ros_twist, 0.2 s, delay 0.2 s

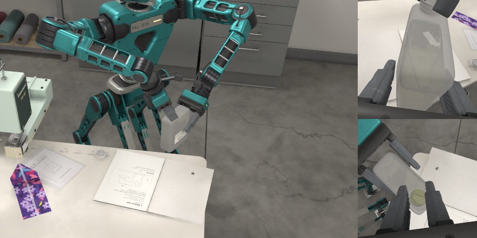R 486 -193 240, 20 45 -87, 92 -40 0, 25. L 472 -140 160, 21 -84 -50, -97 -24 0, 63. Camera 1360 -998 1155, -57 54 -62, 65 76 7

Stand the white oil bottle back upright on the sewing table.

right_twist: {linear: {x: 0.000, y: 0.000, z: 0.000}, angular: {x: 0.00, y: 0.00, z: 0.00}}
right_gripper: {position: 0.000}
left_twist: {linear: {x: -0.002, y: 0.021, z: 0.007}, angular: {x: 0.00, y: 0.00, z: 0.00}}
left_gripper: {position: 0.076}
